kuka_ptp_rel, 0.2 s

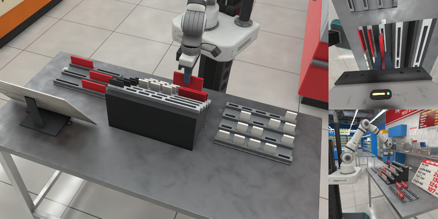R joints -29 27 104 -1 49 100, 517 251 198, 1 -1 -100, 94 34 1, 7. Torso joints 533. Base. Camera 1303 768 957, -56 -44 -70, -64 77 3

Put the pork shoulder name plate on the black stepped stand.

PTP_REL {A1 -0.71, A2 2.40, A3 0.87, A4 -0.05, A5 -3.28, A6 0.76}
GRIP(0.3)
